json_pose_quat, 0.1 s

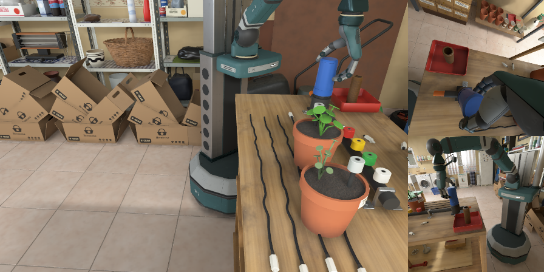R 612 -152 997, -58 -16 -80, 77 21 -60, 64, tips 15 4 125, 21 83 125, 3 84 125. Base. Camera 1095 -966 1249, -72 49 -50, 57 82 -1
{"arm": {"position": [0.612, -0.152, 0.997], "rotation": [0.191, -0.578, -0.752, 0.251], "gripper": 0.064, "thumb": [0.015, 0.004, 0.125], "index": [0.021, 0.083, 0.125], "middle": [0.003, 0.084, 0.125]}, "base": [0.000, 0.000, 0.000]}

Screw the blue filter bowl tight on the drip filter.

{"arm": {"position": [0.609, -0.155, 0.994], "rotation": [0.247, -0.746, -0.587, 0.196], "gripper": 0.049, "thumb": [0.017, 0.021, 0.124], "index": [0.020, 0.070, 0.124], "middle": [0.004, 0.074, 0.124]}}
